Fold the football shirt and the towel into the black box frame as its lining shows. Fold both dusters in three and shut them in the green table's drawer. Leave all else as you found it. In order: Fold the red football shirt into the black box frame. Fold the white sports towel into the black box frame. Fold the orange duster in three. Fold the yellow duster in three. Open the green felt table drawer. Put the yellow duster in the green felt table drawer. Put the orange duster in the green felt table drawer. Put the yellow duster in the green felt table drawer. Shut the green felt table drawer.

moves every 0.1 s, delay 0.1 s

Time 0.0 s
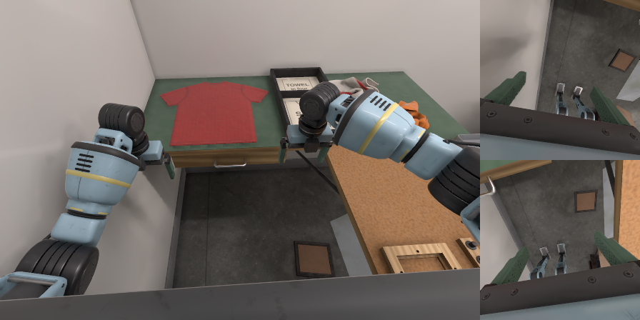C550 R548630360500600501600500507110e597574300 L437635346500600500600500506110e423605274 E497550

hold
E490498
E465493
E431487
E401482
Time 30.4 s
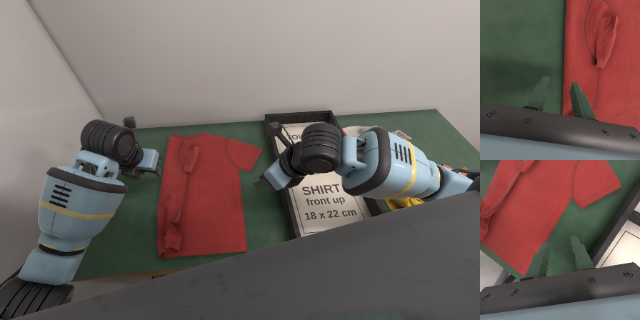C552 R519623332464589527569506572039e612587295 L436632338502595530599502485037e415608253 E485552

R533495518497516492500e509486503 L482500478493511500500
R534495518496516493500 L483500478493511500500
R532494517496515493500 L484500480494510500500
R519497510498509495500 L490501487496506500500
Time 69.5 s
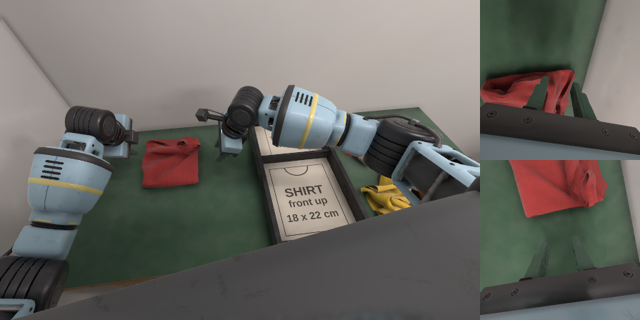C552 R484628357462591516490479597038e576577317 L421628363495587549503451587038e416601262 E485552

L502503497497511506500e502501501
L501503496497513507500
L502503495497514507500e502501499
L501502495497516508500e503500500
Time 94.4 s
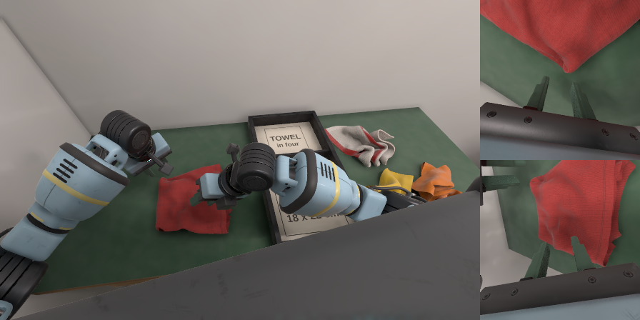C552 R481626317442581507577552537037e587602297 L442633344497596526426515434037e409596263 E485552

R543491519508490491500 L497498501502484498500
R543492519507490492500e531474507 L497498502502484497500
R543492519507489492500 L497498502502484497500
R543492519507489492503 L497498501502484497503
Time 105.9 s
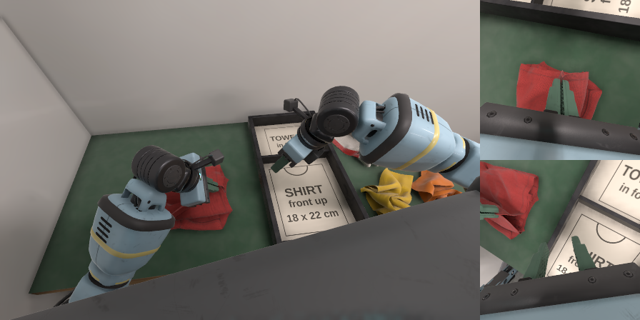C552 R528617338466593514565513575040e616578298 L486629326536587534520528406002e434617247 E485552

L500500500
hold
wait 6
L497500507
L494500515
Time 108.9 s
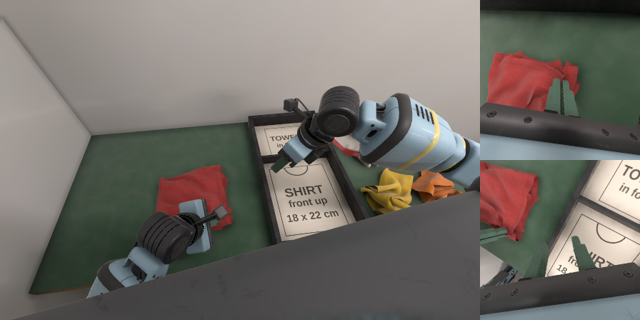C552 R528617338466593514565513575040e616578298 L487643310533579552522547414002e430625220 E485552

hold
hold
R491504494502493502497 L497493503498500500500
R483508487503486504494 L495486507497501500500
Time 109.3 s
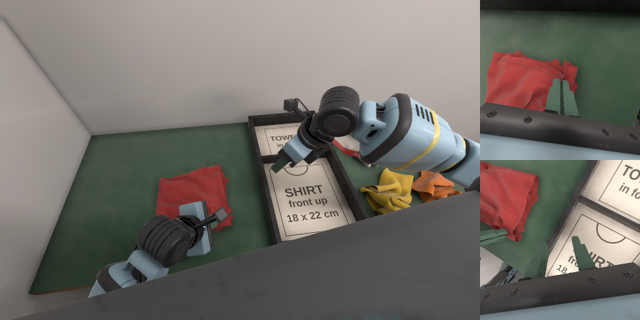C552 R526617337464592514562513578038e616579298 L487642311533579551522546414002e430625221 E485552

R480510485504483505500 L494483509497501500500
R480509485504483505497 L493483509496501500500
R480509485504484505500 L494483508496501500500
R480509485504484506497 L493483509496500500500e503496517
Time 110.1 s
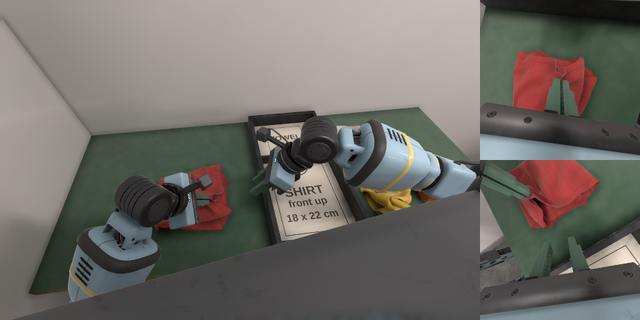C552 R509626324447585501516508598028e611586297 L478629319534583544521539410002e428621235 E485552

R486511489503490504500 L484488513
R487511489503490504500 L484489513
R487511488504490504500 L484489512499500501500
R486511488504490504497 L484488513
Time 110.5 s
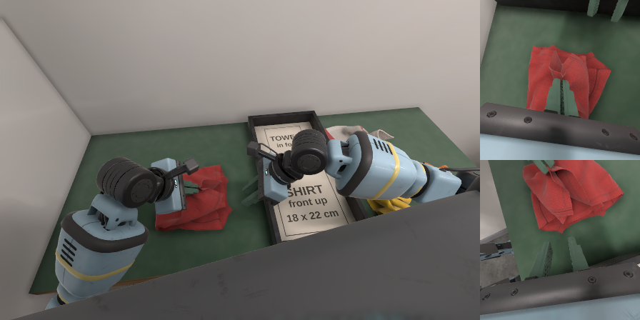C552 R503630319442581497500504600028e609590296 L471624325533584543520538410002e425618241 E485552

R486510488503490503500 L485488513
R487510489502490503500 L485490511
R493506493502494502500 L491494507
hold
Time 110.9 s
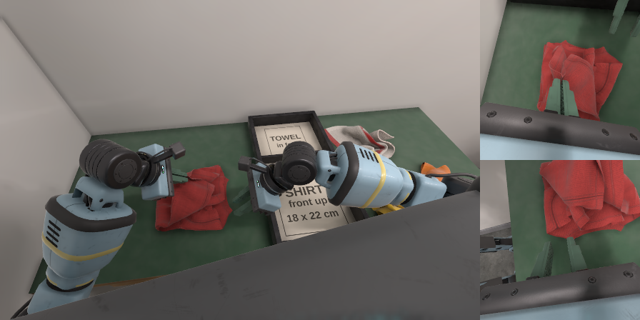C552 R498634314439579492486500599025e606593295 L465620329533584542520538410002e422615245 E485552

L500499500
hold
L500500500499500500500
hold
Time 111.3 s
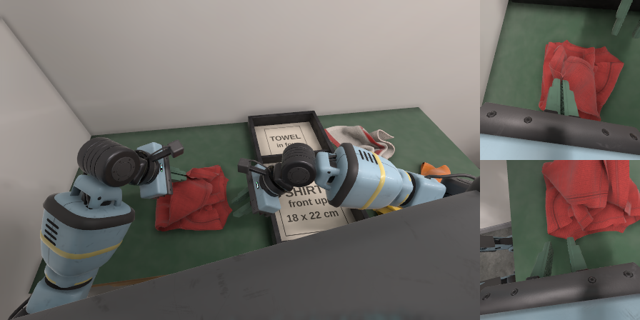C552 R498634314439579492486499599025e606593295 L465620329533585542520537409002e422615246 E485552

L500500500
hold
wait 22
R502499504502497499503 L493500499501498502500
R503497508504494498504 L486499499503495503500
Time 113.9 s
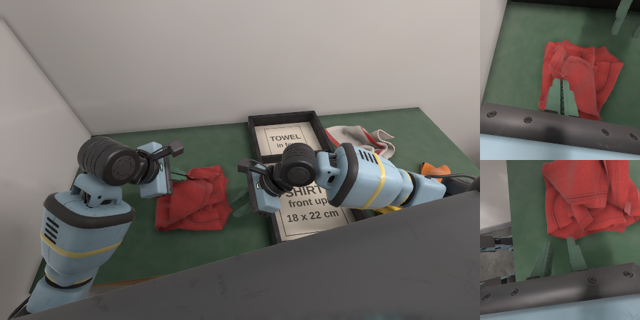C552 R498634314439579492486499599027e606592296 L465620329532585542520537409002e422615245 E485552

R504495509505492497500 L483499499503494503500
R505496509506492497500 L483499499503494504500e496503492
R505496509506493498500 L483499498503494504500
R505496509505493498503 L483499498503494504500
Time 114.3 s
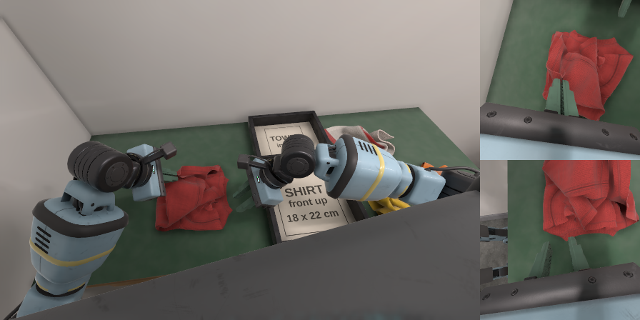C552 R500632318443582492475492596029e605590299 L458620328524584548526542413002e419616242 E485552

R504495509505492497500 L483498498503494504500
R503495510505492497500 L483499499503494504500
R504496510505493497500 L483500499503494504500
R504496510505493498503 L484499498504494504500
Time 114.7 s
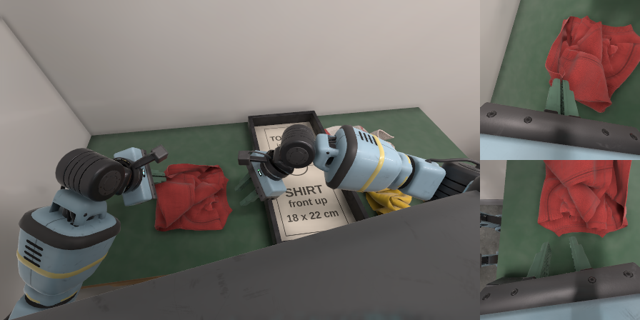C552 R502630323448585492463486592032e604587302 L450619328514583554531548418002e416616239 E485552

R504495509505493498500 L484499498504494504500
R504495509505493497500 L483499498503494504500
R504496509505492497500 L484503498502494503500
R504496509505492497503 L485507498501494503500
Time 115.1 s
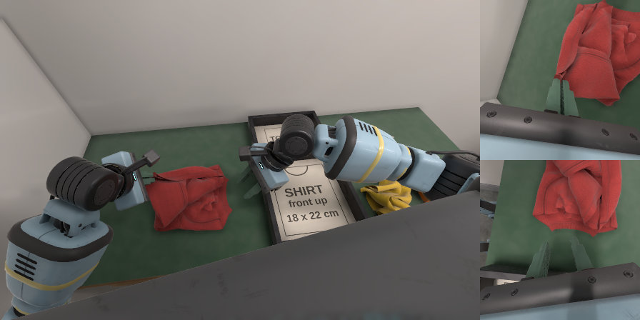C552 R504628327452587493453480586035e603584304 L443619327504581559535554423002e413617235 E485552

R504495510505493498500 L486508499500494503500
R504495510505493498500 L486508499500495503500
R505496510505493497500 L486508498501495503500
R504496509505493497503 L486508498501494503500
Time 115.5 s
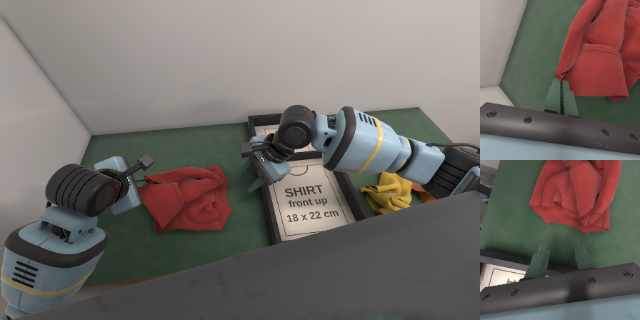C552 R506626331455589495443476578038e602582306 L437623326496581559539556427002e412617232 E485552

R504495509505493498500 L486508498500494503500
R504495509505493498500 L486508498500495503500e500502493
R504496510505492497500 L485508498501495503500e501503492
R504495510505492497503e498491506 L486508498501494503500e499502493
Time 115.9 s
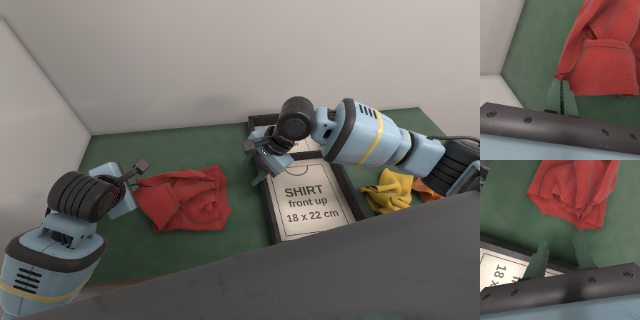C552 R507624335459591497434473570041e601579308 L431626325488580559542558430002e412618229 E485552

R504495509505493497500 L486508498500494503500e498501494
R504495510505493498500 L487508498500495503500
R504496510505493498500 L489509499500497502500
R504496510505493497503 L493509499
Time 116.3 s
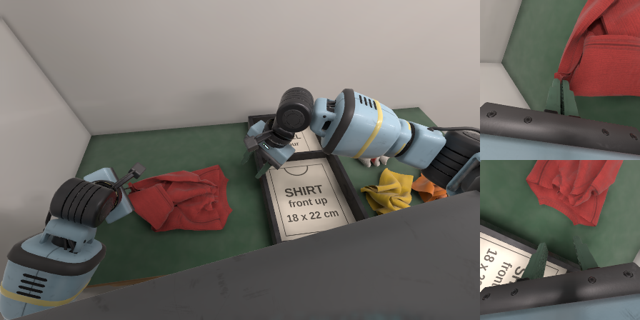C552 R509622339463593500425470559044e601576310 L425630324480579558545560434002e411618226 E485552

R504495510505492497500 L495509499500499501500
R504495510505492498500 L495510499
R504495510505493498500 L495510500499499502500
R504496509505493497503 L495510499
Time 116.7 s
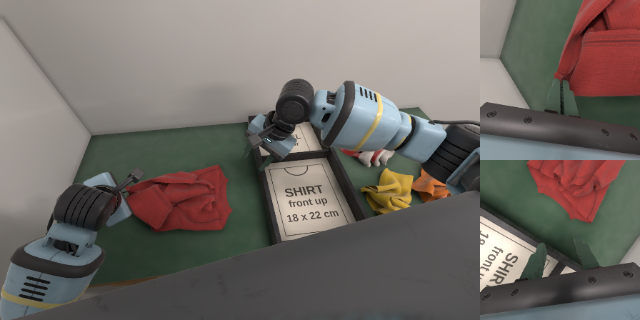C552 R511620343466594502419469549047e600575311 L423634324478579558545560434002e410618225 E485552

R504496509505493497500 L496509500500500501500
R503495509505493498500 L496509499500500501500
R502497506503496499500 L497505499
L499502500
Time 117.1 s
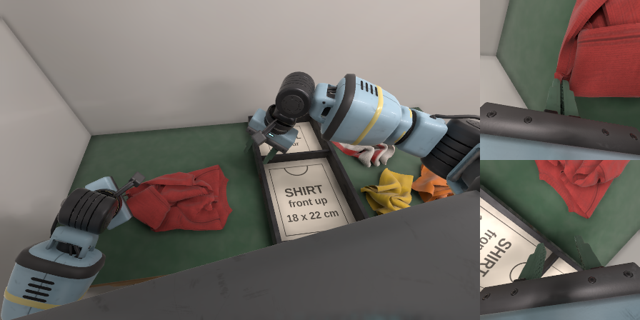C552 R512618348469595506412469537050e599572312 L420638324476579556544561434002e410618223 E485552

hold
hold
hold
L500499500500500500510
L500500500500500500508
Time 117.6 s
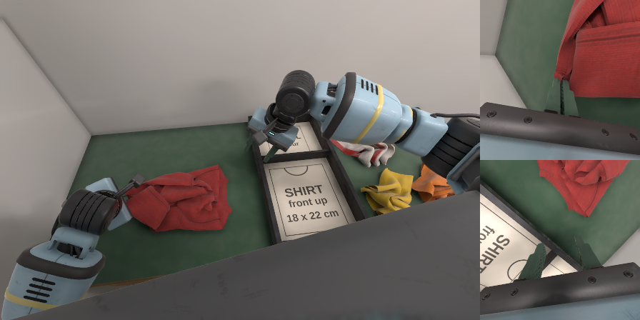C552 R513618348469595507412469537050e599572312 L420638324476579556544561434002e410618223 E485552

hold
hold
L500500500500500500510
hold
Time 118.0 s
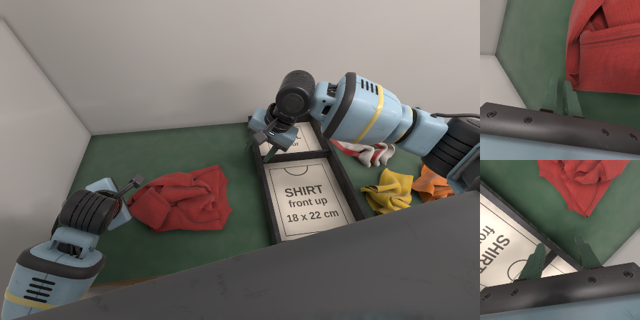C552 R513618348469595507412469537050e599572312 L420638324476579557544561434010e410618223 E485552

hold
hold
L500500500500500500510
hold
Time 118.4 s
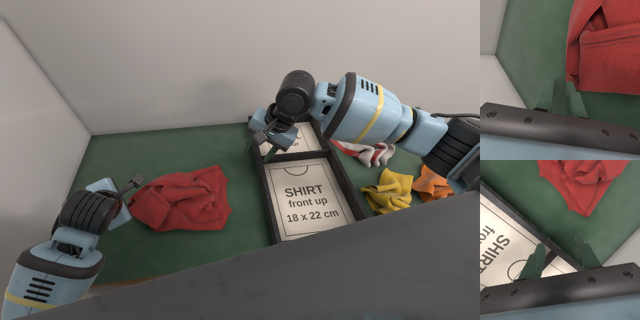C552 R513618348469595507412469537050e599572312 L420638324476579556544561434027e410618223 E485552

L500499500500500500507
L504490497
L508479494500500500507
L509475492
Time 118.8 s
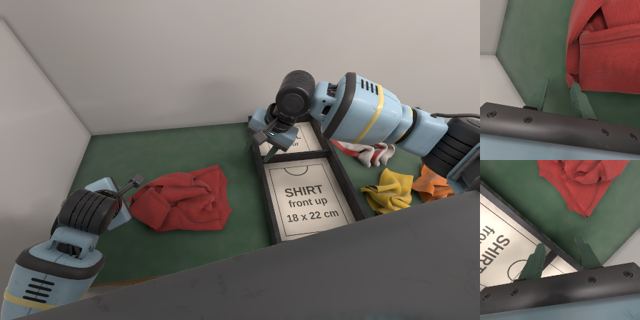C552 R513618348469595507412469537050e599572312 L421637323476579557544561434037e410618223 E485552

L508476493
L505485496
hold
hold
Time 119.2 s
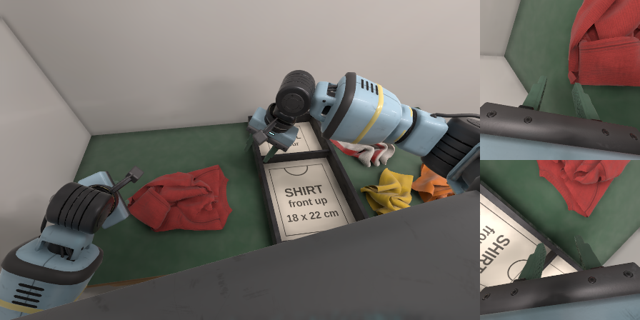C552 R513618348469595507412469537050e599572312 L424627320476579556544561434044e410618226 E485552

hold
R496502501501498499500 L508501499500497497500
R493505502502496498497 L516501498500495494500
R492506503502495498500 L519502497499494493500
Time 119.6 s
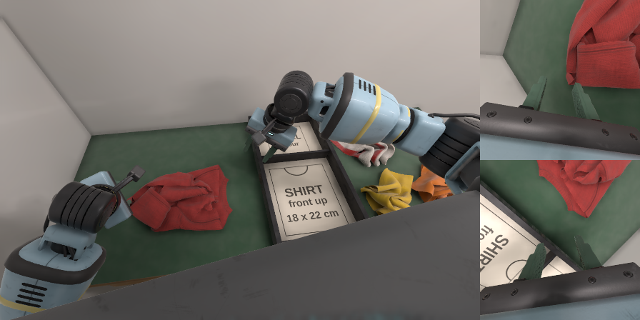C552 R511619348471595507411470534050e597573313 L428627320477580556549559436044e413619226 E485552

R492505503501496499500 L518502498499493493497
R491505503501496498500 L518502497500493493500
R491506503502496498500 L519502497500494494500
R491505503502496498500 L519502497500494494500
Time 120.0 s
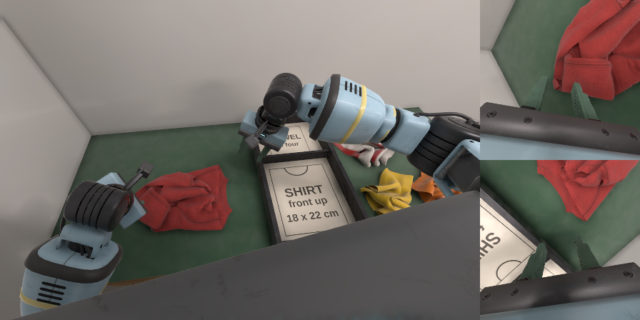C552 R507621350473596507408472527047e593574315 L435628319480582553561553441041e421621228 E485552

R492505503501495498500 L519501498500493493500
R492505503501495498497 L519501498499493493500
R491506503502496498500 L518502497499494493500
R491505503502496498500 L518502497500494494500
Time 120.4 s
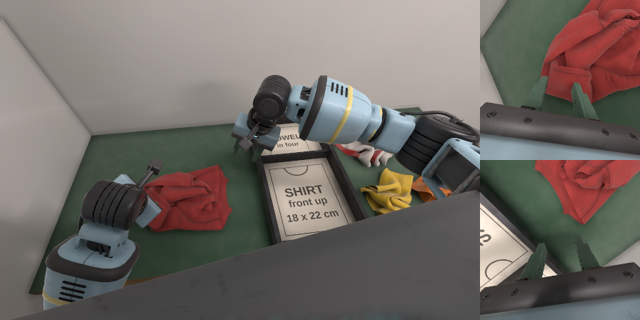C552 R504624351475597508406474521044e588574316 L444629318484585551572545447041e429623229 E485552

R491504503502496498500 L518501497500494494500
R491505503502496498500 L519501498499494493500
R491506502501495498500 L519502498499493493497
R492505503501496499500 L519501498500493493500
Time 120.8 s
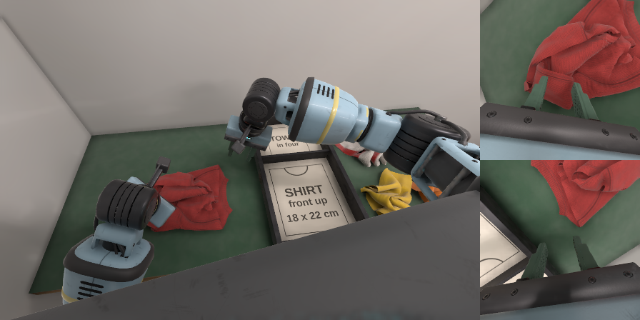C552 R500626352478597508404477513044e583574317 L452629317487587548581537455040e437624229 E485552

R492505503502496499497 L519501497500494493500
R492505503502496498500 L519501497500494494500
R491505503501495498496 L519502497500494494500
R491505503501496498500 L519501498500494493500
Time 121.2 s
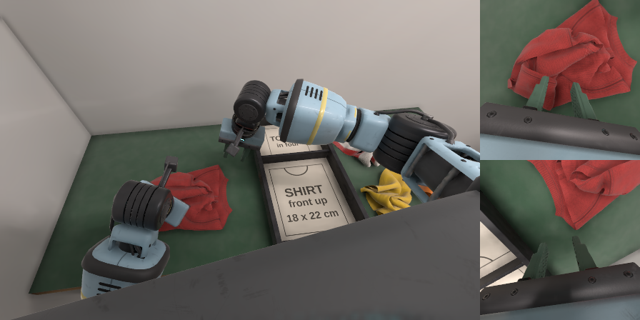C552 R496628353480597509403479508039e579575318 L459630316491587548587530462038e443624229 E485552

R491506502502496498500 L518502498499493493500
R490508503502495497500 L521505496498489494500e518499499
R488509503501495497500 L523508495498487495500e512499501
R492506502500497498500 L515506497498491497500e498499504
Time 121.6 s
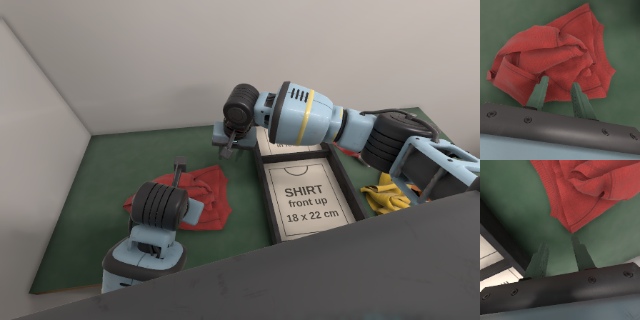C552 R491632355483598510401483499040e571575319 L469632314493589545595520476038e451624228 E485552

Le485499507
R500500500500500500497 L500500500500499500497e481499508
R496505500500498499500 L508504497499495498500e496500504
R491509501501496497500 L518508495498489496500e515500500
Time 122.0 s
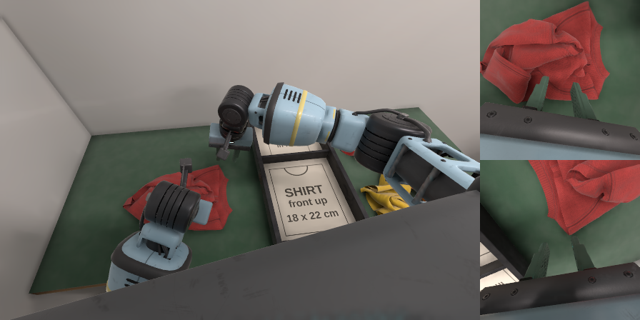C552 R490633355484598509401484497037e570575319 L472633313491590543597518482035e447624231 E485552

R492507501501497497500 L516507497498491497500e505499504
R496503501 L507503499e482497513
R499500501 Le468494518
Le465492519
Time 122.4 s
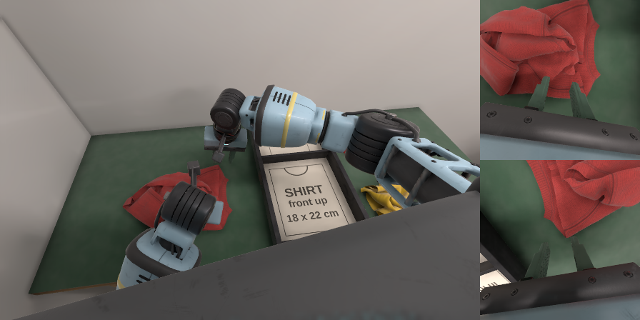C552 R488635355487599510401487495037e566575319 L476635313490591541598515490035e446623233 E485552

Le467490520
Le469488521
Le470486521
R500500500 Le472483521
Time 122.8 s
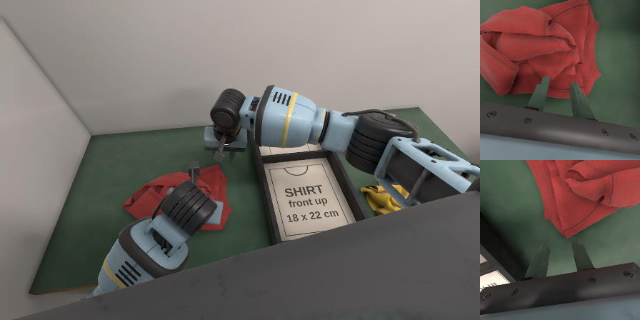C552 R488635355487599510401487495037e566575319 L476635313490591541598515490035e428617244 E485552

L500500500500499499500e474482521
Le476480522
L500500500e477478522
L500499501e479476522
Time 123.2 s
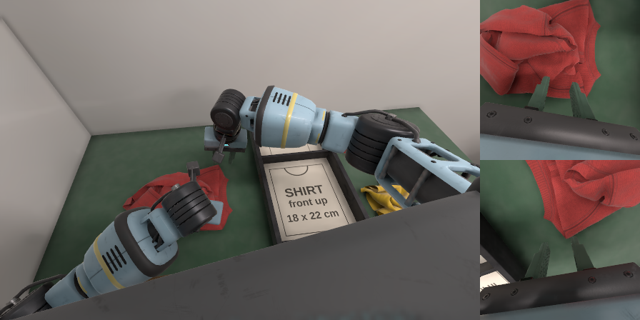C552 R488635355487599510401487495037e566576319 L476635312491591541598515490035e417608253 E485552

Le481474521
Le483473521
L499499500e485471521
Le488471521
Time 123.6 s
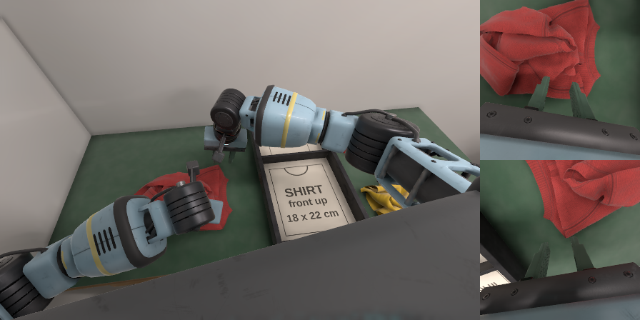C552 R488635355487599509401487495037e566576319 L476635313491591541598515490035e410597263 E485552

L500499501e490469520
Le492468520
R498502501500499500500 L504501499499498499500e499475517
R493507501500496498500 L514506496498492497500e513495511
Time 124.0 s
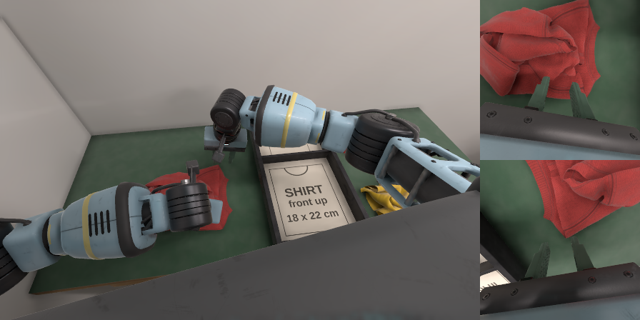C552 R488635355487599509401487494037e565576319 L477635312490591540599514491035e407584271 E485552

R488510502500495497497 L523509495497486495500e524511505
R487512502500495496500 L526512493496484495500e529517502
R489510502501495497500 L522509495497487496500
R494505501501497498500 L512505497499493498500
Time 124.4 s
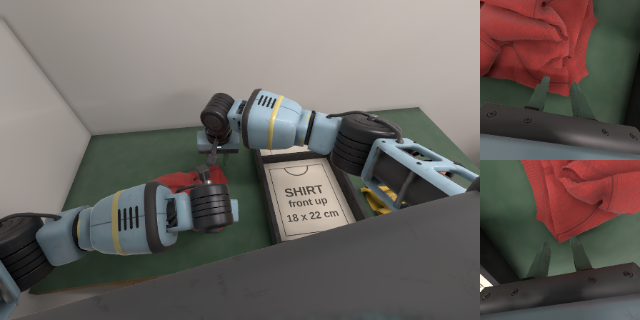C552 R483639356491599509401492487034e559576318 L486639310489593534599508510035e415588272 E485552

hold
hold
hold
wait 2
R501507500 L502506500
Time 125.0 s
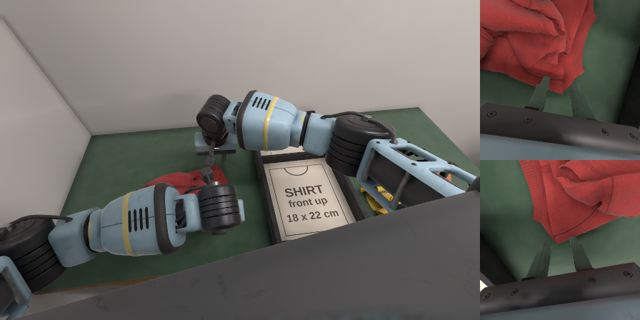C552 R482640356492599509401493486034e556576318 L487640310489594533599507513035e418590272 E485552

R501513500 L504512500
R501515500 L505515500
R501512501 L504513500
R501508500 L503508500
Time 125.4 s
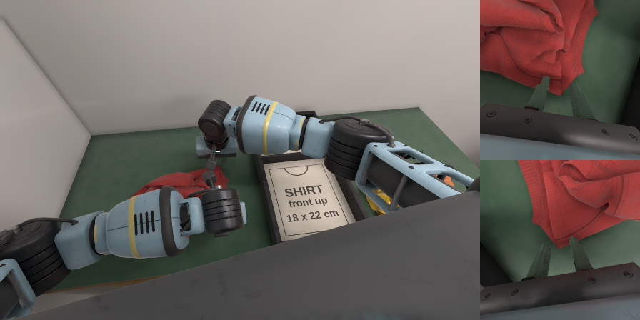C552 R483645356492599509401493486034e555578317 L489645310489594533599507513035e420592271 E485552

hold
L500500500
hold
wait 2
R500502500 L500501500
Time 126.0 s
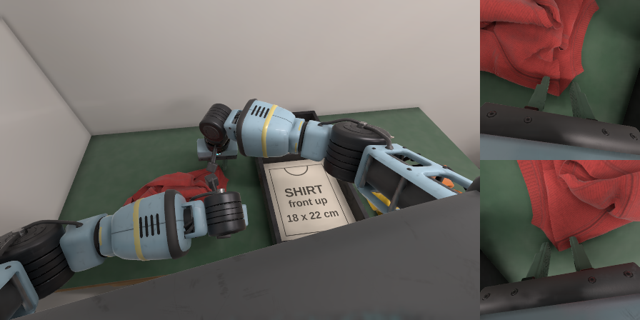C552 R483646356492599509401493486034e555579317 L489646310489594533599507513035e421593271 E485552

R500503500 L500503500
R500504500 L500504500
R500503500 L500503500
R500503500 L500503500
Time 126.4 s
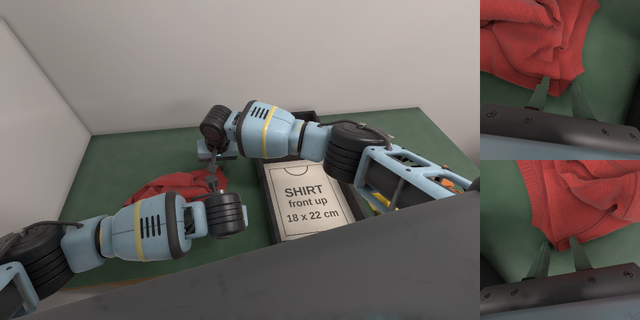C552 R483648356492599509401493486033e555579317 L489647310489594533599507513035e421593271 E485552

R500503500 L500503500
R500504500 L500503500
R500504500 L500503500
L500503500
